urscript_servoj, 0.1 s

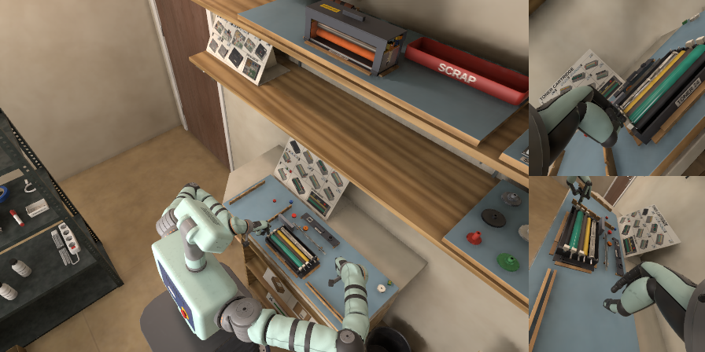R joints 95 84 -99 108 126 -39 -16, 495 -254 151, 0 0 -100, 58 82 0, 7, tips 13 26 104, 13 54 106, 5 36 62. L joints 46 55 -65 138 29 -92 111, 422 108 80, 31 -15 -94, -93 15 -33, 0, tips 18 -37 68, 15 -40 105, 5 -36 63. Torso joints 247. Base. Camera -93 -564 1418, 40 53 -74, 78 -63 -3
servoj([1.6568, 1.4722, -1.7331, 1.8779, 2.1947, -0.6813, -0.2871]) # right
rq_move(233) # right
set_thumb([0.013, 0.026, 0.104]) # right
set_index([0.013, 0.054, 0.106]) # right
set_middle([0.005, 0.036, 0.062]) # right
servoj([0.7985, 0.9649, -1.1260, 2.4072, 0.5100, -1.6055, 1.9403]) # left
rq_move(255) # left
set_thumb([0.018, -0.037, 0.068]) # left
set_index([0.015, -0.040, 0.105]) # left
set_middle([0.005, -0.036, 0.063]) # left
set_torso([0.247])
set_base([0.000, 0.000, 0.0000])

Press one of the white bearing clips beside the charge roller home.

servoj([1.6577, 1.4711, -1.7336, 1.8782, 2.1935, -0.6810, -0.2854]) # right
rq_move(232) # right
set_thumb([0.013, 0.025, 0.104]) # right
set_middle([0.006, 0.037, 0.062]) # right
set_base([0.000, 0.000, 0.0001])
